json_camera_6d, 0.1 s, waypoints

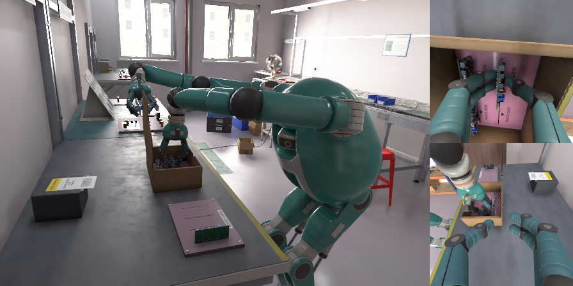R -278 -124 1145, 24 79 -56, -95 6 -32, 26, tips 0 -22 145, 12 21 146, -12 21 146. L -152 70 1088, -11 96 27, 95 1 33, 14, tips 0 15 145, 12 -16 146, -12 -16 146. Base. Camera 440, 4 -95 -31
{"right": {"position": [-0.278, -0.124, 1.145], "rotation": [0.220, -0.605, -0.765, -0.946, 0.059, -0.318], "gripper": 0.026, "thumb": [0.000, -0.022, 0.145], "index": [0.012, 0.021, 0.146], "middle": [-0.012, 0.021, 0.146]}, "left": {"position": [-0.152, 0.070, 1.088], "rotation": [-0.308, -0.291, 0.906, 0.945, 0.013, 0.326], "gripper": 0.014, "thumb": [0.000, 0.015, 0.145], "index": [0.012, -0.016, 0.146], "middle": [-0.012, -0.016, 0.146]}, "base": [0.000, 0.000, 0.000]}

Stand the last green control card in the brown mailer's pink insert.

{"right": {"position": [-0.278, -0.124, 1.145], "rotation": [0.225, -0.606, -0.763, -0.946, 0.053, -0.321], "gripper": 0.026, "thumb": [0.000, -0.022, 0.145], "index": [0.012, 0.021, 0.146], "middle": [-0.012, 0.021, 0.146]}, "left": {"position": [-0.151, 0.068, 1.088], "rotation": [-0.308, -0.296, 0.904, 0.945, 0.014, 0.326], "gripper": 0.021, "thumb": [0.000, 0.019, 0.145], "index": [0.012, -0.018, 0.146], "middle": [-0.012, -0.018, 0.146]}, "base": [0.000, 0.000, 0.000]}
